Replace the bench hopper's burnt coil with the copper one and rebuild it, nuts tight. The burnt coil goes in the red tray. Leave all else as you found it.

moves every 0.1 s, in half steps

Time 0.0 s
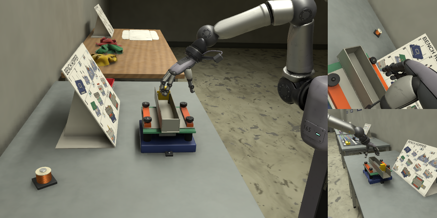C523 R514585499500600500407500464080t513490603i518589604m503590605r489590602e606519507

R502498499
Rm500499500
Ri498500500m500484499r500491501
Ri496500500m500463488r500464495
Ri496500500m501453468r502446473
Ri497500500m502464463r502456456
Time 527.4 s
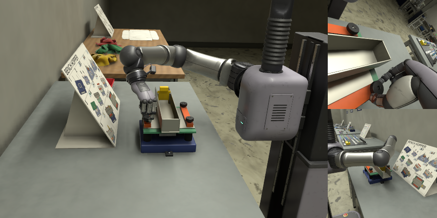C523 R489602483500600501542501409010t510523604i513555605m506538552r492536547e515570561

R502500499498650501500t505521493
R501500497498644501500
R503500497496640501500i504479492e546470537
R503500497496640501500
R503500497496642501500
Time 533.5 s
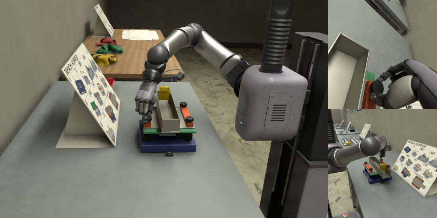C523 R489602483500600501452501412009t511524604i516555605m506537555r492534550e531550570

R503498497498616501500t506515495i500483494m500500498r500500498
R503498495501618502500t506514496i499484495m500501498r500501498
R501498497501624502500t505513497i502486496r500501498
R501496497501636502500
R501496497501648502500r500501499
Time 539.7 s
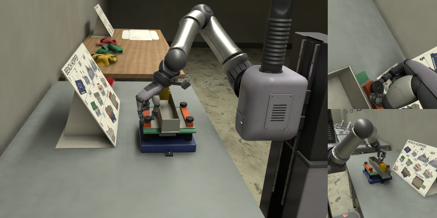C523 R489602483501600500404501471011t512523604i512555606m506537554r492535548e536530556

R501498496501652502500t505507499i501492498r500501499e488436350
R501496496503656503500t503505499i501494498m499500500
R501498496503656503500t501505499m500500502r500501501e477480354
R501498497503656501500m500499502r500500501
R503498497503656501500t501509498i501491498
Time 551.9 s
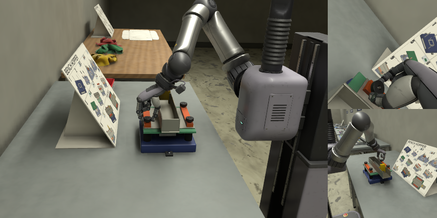C523 R489603483502600499400502507010t512523604i512555605m506537553r492535547e536523544

R501496496503656503500t505524491i505475490
R501498496503656501500i502476490e473500368
R501498496503656501500t509529487i499471485
R503498497502646499500t507529488i505473488
R505498496503604501500t505524491i504477491
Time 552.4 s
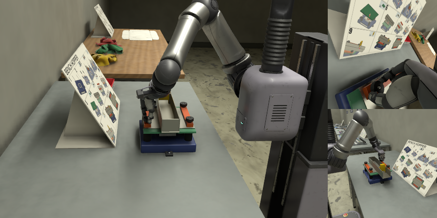C523 R489603483500600499463501593010t514523604i513555605m506537553r491536547e532521517

R503498495502556499500t503520493i503481493
Rt503516495i499482494
R499498496500506500500t506518494i497480492
Rt505517494i501481493
Rt503513496i503485495
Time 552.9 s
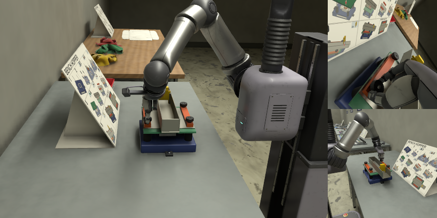C523 R489603483500600500487500599010t515524604i513556605m506537553r491536547e530523513

Rt501512497i502486496
R499498498500494500500t500506499i501493498
R499498498500484500500t499500500i500499500
R499496498500452500500t500499500i500501500
R497492499500410500500t500497500i500502500e525478549
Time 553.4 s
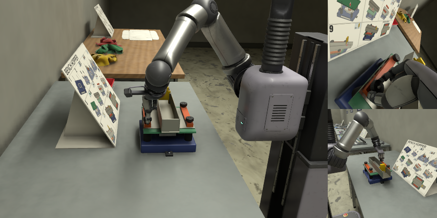C523 R489603483500600500478500598012t515523604i512558606m506537553r491536547e531522513

R495486497498374501500t500496500i500503500e532474582
R495480497500354500500t499495500i500504500m500499502r500499502e533482611
R495480497500348500500t498496500i500503500m500500505r500499504e527496632
R497486499501346502500m500499507e519518647
R499494498498346501500t498499500r501499505e512542656
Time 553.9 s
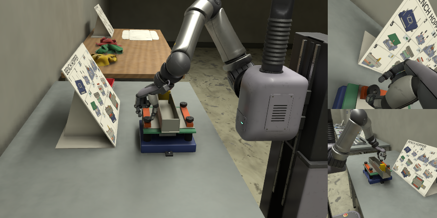C523 R488600483501600500406501534019t514518604i512562606m506537557r491535550e537520536

R502498499498348501500m500500504r501499504
R502500499499356503500m500500503r500499504
R502498499499366503500r500499503e490590617
R500500500499374503500e477604596
R497498499499378503500
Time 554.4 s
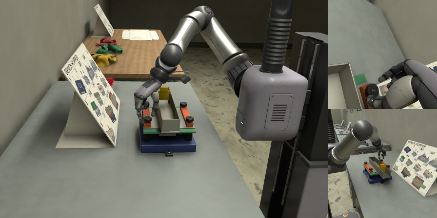C523 R489600482501600500422501437019t513517604i512562606m506536562r492534555e536535563

R498500501499380503500e459604547
R498498501501378502500
R499500498500370500500
R501500497498360501500
R505506496498350501500e425550445
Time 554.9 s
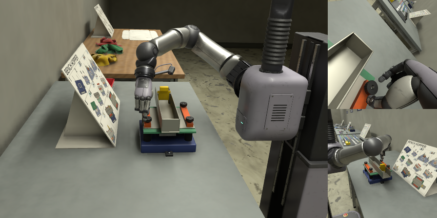C523 R488600483500600502501502400019t513517604i512562606m506536562r492534555e526553567

R508512497496346499500
R508516497497344499500
R508516497497354499500
R507510496498398501500e456516430
R505504496500446500500
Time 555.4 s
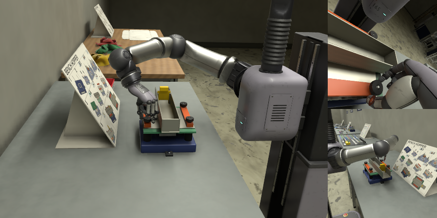C523 R489603483500600499586499450019t513517604i512562606m506536562r492534555e512559550

R504500499
hold
hold
Ri500497499
R502500499500504500500t500504500i500493499
R501498502500506500500i500494500
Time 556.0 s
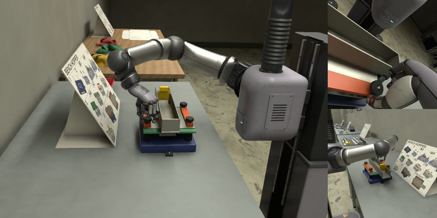C523 R489603483500600500590500457017t513518604i512560605m506536562r492534555e511560549

R501498502500514500500t500504500
R503498501500526500500t499504500i500497500
R502500499501564502500i500499500
R502500499503606501500t502518495i503481494m500500499r500500499
R502500499500638500500t505534484i507465482m500500497r500500497e566486592
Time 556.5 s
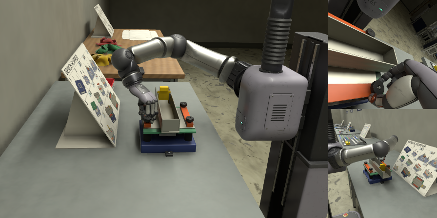C523 R489603483500600501572501430011t512523604i513556605m506536562r492534555e515558556

R502498499500650500500t506538479i508461476
R502498499498648501500t506532484i507466481m500500497
R503498497498642501500t505527488i505470485m500500497r500500498e572456552
R503496497496630501500t505523491i504473488r500500498
R503496497496622501500t504518494i503478492m500500497r500500498e556420498
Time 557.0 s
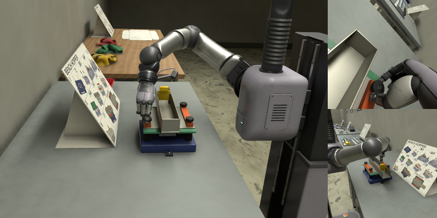C523 R489603483500600501476501403009t511524604i514555605m506536557r492534551e529551569

R503496497498614501500t504513496i501484494r500500498
R503498497498612501500t504511497i500486496m500500497r500500498
R501498497501614502500t504508498i502489497r500501498e528404432
R502498499501618502500m500501498r500501498e511418418
R502498499501632502500t504512497i502486496
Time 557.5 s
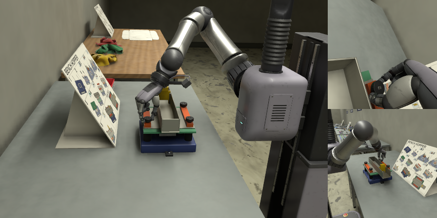C523 R489603483501600500412501452011t512523604i513556605m506537554r492534548e536532559

R501496497501644502500t504514496i503483494r500501499e492428368
R501496497503652503500t504519494i504478492
R501496497503654503500r500501499e483460348
R501496497503656503500t503521492i503476490r500501499
R501498496503656501500t504523491i502475489e473500368
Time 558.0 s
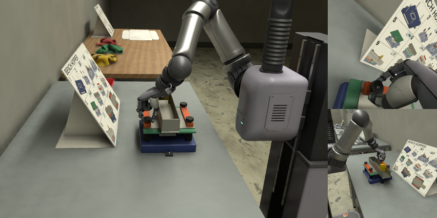C523 R489603483501600499416501554010t512523604i517554605m506537553r492536547e534520531

R501498496503656501500
R501498496502640499500t508527489i499474487e468524411
R503496497502596499500t508526490i502475489m500501499
Rt507524491i502477490
Rt505522493i503479492
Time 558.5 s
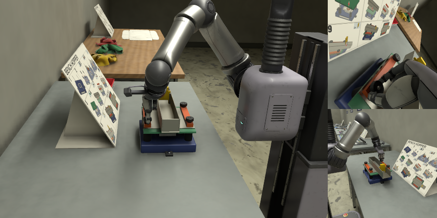C523 R489603483500600499485501599011t515523604i513554605m506538552r492536547e529523515

Rt503518494i503482493
R499498496i500482493
R499498496502500499500t502515496i501485495
R499498496502492499500t501507498i500493498
R499498498500482500500t500499500i501500500
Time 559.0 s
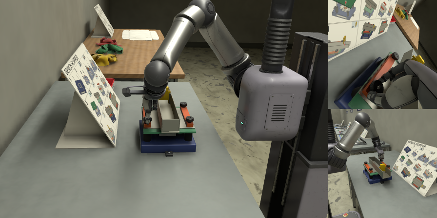C523 R489603483500600500486500599011t515523604i513555605m506538552r492536547e529523514

R499494498500446500500t500498500i501501500e512488530
R497490499500402500500t500497500i501502500
R496484499500368500500t500496500i501503500e528480590
R495480497500352500500t499496500i500504500m500499503r500499503e530488616
R497482497500346500500m500498506r500498505e525506637
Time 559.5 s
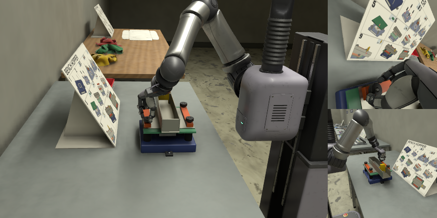C523 R489602483501600500435501576017t515519604i514559606m506538552r492536547e533520527

R499488498501346502500t498499501i499502500m500499507r500498506e520528649
R501494497499346503500m499499506r500499505
R502498499499350503500t499500500m499500504r500500504
R502500499498358501500m500500503e503584630
R500500500501368502500
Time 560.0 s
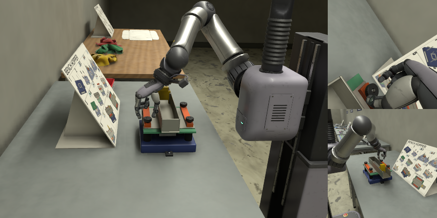C523 R489600483501600500406501466019t513517605i513562606m505536561r492534555e536530557

R497498499499376503500e482598584
R497498499499378503500
R497500499498380501500e461598540
R498500501500376500500
R500500500500368500500
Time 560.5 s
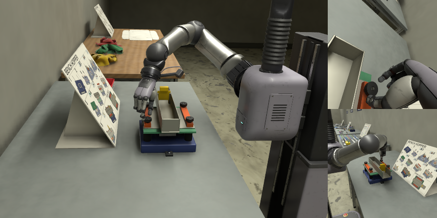C523 R488600483501600501466501406019t513517604i513562606m506536562r492534555e530549569

R501500497498358501500
R505506496496350501500e426548442
R507512496496346499500
R509518497497344499500
R508516497497362499500
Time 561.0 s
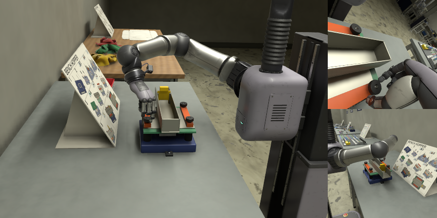C523 R489602483500600500566500425019t513517604i513562606m506536562r492534555e516559557

R506508498500408500500
R504502499500454500500
hold
hold
hold
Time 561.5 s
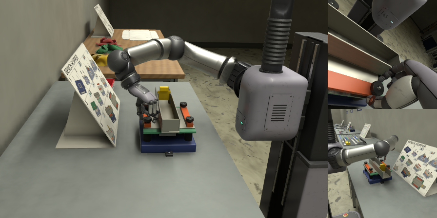C523 R489603483501600500590499457019t513517604i513562606m506536562r492534555e511560549

R501500497501504502500t499502500i499497500
R501500497501508502500t499505500i499494500
R502498499500514500500i500494500
R502498499500524500500t500504500i500495500
R502498499500558500500t500502500i500498499e523502545
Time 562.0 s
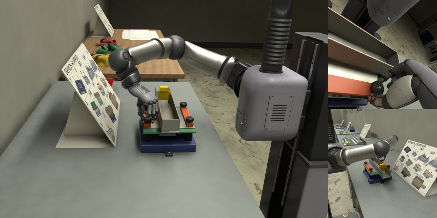C523 R489603483500600500587500451013t512521604i512557606m506536562r492534555e512559550

R502500499501594502500t501513496i502484495m500500499r500500499
R502498499500622500500t503526490i505472488m500500497r500500497
R502498499500634500500t505533485i507467483
R502498499500638500500t506531486m500500497e571476573
R501498497498636501500t507530487i506468484m500500497r500500498
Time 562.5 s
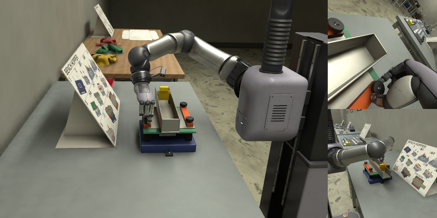C523 R489604483500600502515502401009t510524604i513555605m506537559r492534552e523556565

R501496497496630501500t507527489i506471487r500500498
R501496497496622501500t506524491i505474489m500500497r500500498
R501496497498618501500t505520493i504478492r500500498
R503498497498614501500t504516495i503482494m500500497r500500498
R503498497498616501500t503512497i501486496r500501498e530402444
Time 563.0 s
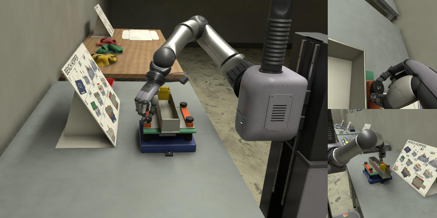C523 R489603483501600501440501420010t511523604i516555605m506537555r492534549e534542567

R503498497501620502500t505511497m500500498r500501498
R502498499501628502500i501486496m500501499
R500498500501634502500t506510497i502487496m500501499r500501499e499422382
R500498500501626504500
R502498499501590504500t505511497i502485495
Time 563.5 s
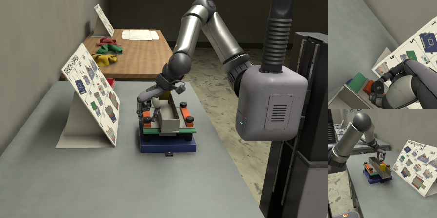C523 R489603483501600499400501505011t511522604i513555605m506538553r492536547e536525548

Rt505517496i503482494
Rt506522493i504477491
Rt506524492i504475490
Rt506522492i503476490
Rt506520493i502478491
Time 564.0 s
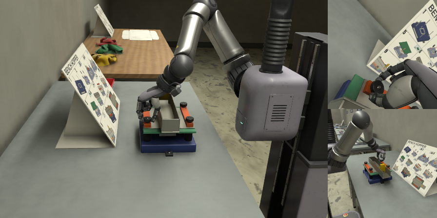C523 R489603483500600500402500518010t512524604i519555606m506538553r492536547e535522541

R501498497502520499500t507531486i502467483
R501498496502548499500t508540477i503459472e491490454
R501498497502574499500t509540476
R502498499500586500500t510539478i507461476
R503498501500590500500t511535482i506465480e487496422
